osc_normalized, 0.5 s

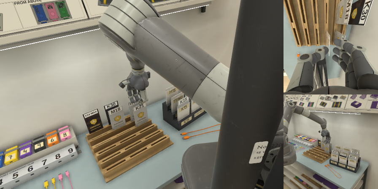R 590 299 214, 17 9 -98, 87 46 19, 13, tips 0 -19 176, 30 17 178, 0 17 178, -30 17 178. Camera -204 263 735, 85 2 -53, -5 -99 -11

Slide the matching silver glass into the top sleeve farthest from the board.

[0.005, 0.007, -0.192, 0.000, 0.000, 0.000, 0.83, 0.000, 0.000, 0.000, 0.000, 0.000, 0.000, 0.000, 0.000, 0.000, 0.000, 0.000, 0.000]
